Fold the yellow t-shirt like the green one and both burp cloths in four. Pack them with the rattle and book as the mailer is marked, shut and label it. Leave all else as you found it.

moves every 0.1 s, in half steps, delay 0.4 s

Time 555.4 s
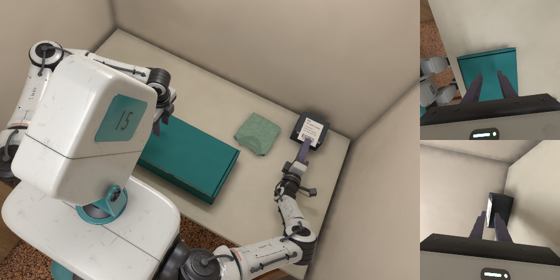C561 R629777403545508589496600493025e584718292 L486759397500600500548500588044e411685403

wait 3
R500500500500500500496
hold
R500500500500500500496
R500500500500500500497
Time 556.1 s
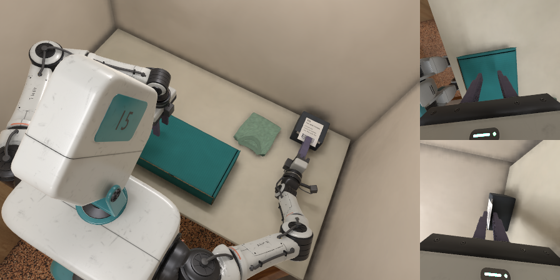C561 R630777405545508589496600493015e583718294 L486759397500600500548500588044e411685403

hold
hold
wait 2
R500500500500500500497
hold
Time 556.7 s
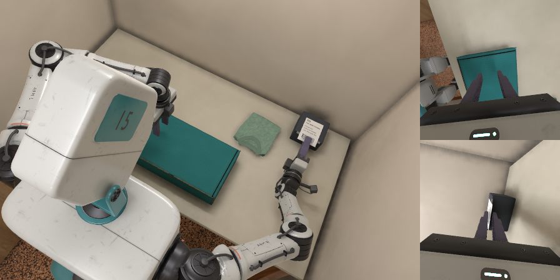C561 R630777405545508589496600493011e583718294 L486759397500600500548500588044e411685403

L500502500
hold
hold
hold
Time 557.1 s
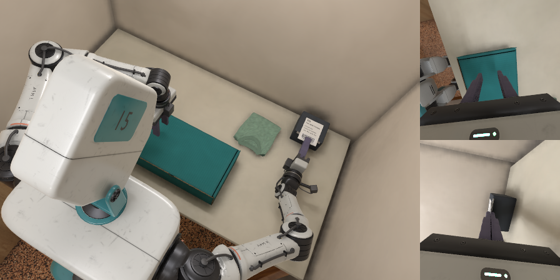C561 R630776405546508589496600493000e583718294 L486759397500600500548500588044e411685403

R502500501488500506500
R502494501480500510500e522454487
R502488501479500512500
R503484502480500510500
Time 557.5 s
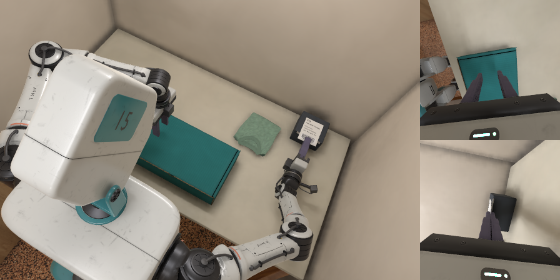C561 R630776405546507589497600493000e583718294 L486759397500600500548500588044e411685403

R503482502481500509500
R503484502484500508500
R499492502491498506500
hold
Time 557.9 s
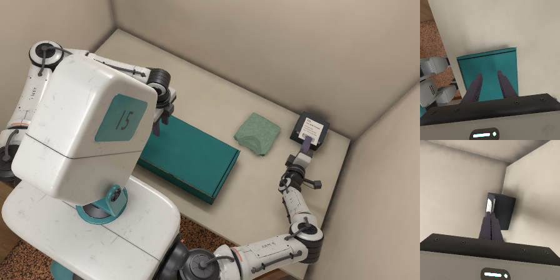C561 R630774405544524586489597478000e588708291 L486759397500600500548500588044e411685403

R500500500
hold
R500498500
R502490501496500502500
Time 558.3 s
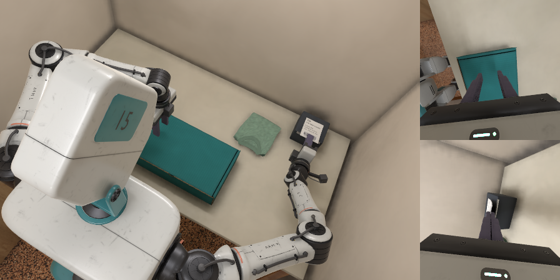C561 R630772405543533584485594471000e589703291 L486759397500600500548500588044e411685403

R500478503493500502500
R499470502493500502500
R500468497
R496464492499498502500
